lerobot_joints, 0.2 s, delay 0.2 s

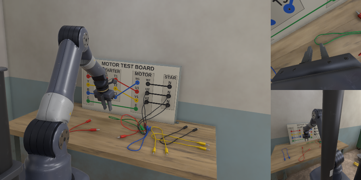R joints -9 38 79 -10 43 26, 621 57 83, 36 -7 -93, -19 -98 0, 28. Torso joints 392. Base. Camera -459 -458 503, 92 30 -25, 32 -94 5
{"j1.pos": -8.6, "j2.pos": 38.1, "j3.pos": 79.2, "j4.pos": -10.3, "j5.pos": 43.0, "j6.pos": 26.1, "grip.pos": 25, "t1.pos": 391.9, "forward.pos": 0.0, "left.pos": 0.0, "turn_left.pos": 0.0}

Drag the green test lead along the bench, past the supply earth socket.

{"j1.pos": -7.2, "j2.pos": 39.9, "j3.pos": 76.7, "j4.pos": -8.5, "j5.pos": 42.5, "j6.pos": 20.7, "grip.pos": 25, "t1.pos": 391.9, "forward.pos": 0.1, "left.pos": 0.0, "turn_left.pos": 0.0}
